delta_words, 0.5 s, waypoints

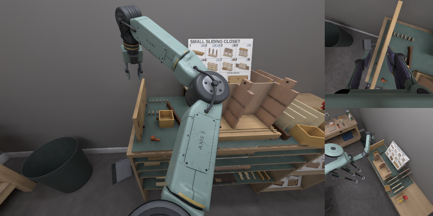R -150 209 566, -15 93 33, 94 3 35, 44. Base. Camera 509, 0 60 80, 100 0 0

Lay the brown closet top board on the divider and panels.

R right 18 down 125 near 5 tipnear 6 cw 17 tipright 3 B500500500
